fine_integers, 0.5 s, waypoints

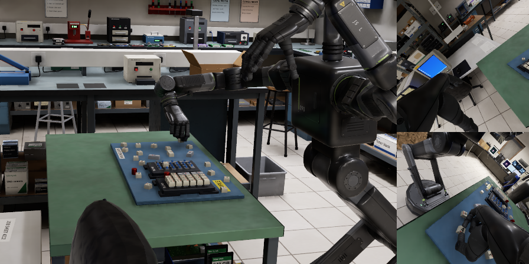R 410 -388 26, 0 0 -100, -29 96 0, 5, tips 18 32 106, 18 60 108, 7 44 68, -9 40 60, -21 40 54. L 419 441 413, 0 0 -100, -100 0 0, 96, tips 15 12 123, 21 -106 124, 4 -106 125, -13 -107 122, -28 -104 102. Base. Camera 909 1575 589, -27 -93 -25, -96 27 4
40999,-38784,2557,-4647,31028,-4,465,1842,3218,10650,1808,6002,10808,667,4363,6771,-944,4026,5984,-2103,3986,5416,41907,44138,41272,22212,-22187,-24,9600,1505,1199,12309,2108,-10566,12423,400,-10619,12530,-1252,-10690,12154,-2813,-10437,10222,0,0,0

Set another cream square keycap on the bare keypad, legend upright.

43805,-27855,4320,4938,30916,-54,0,1803,3778,10302,1936,5298,10467,668,4365,6372,-1042,4123,5723,-2109,4094,5160,41895,44221,41229,22228,-22200,-23,9600,1505,1199,12309,2108,-10565,12424,400,-10619,12530,-1252,-10690,12154,-2813,-10437,10222,-39,65,0
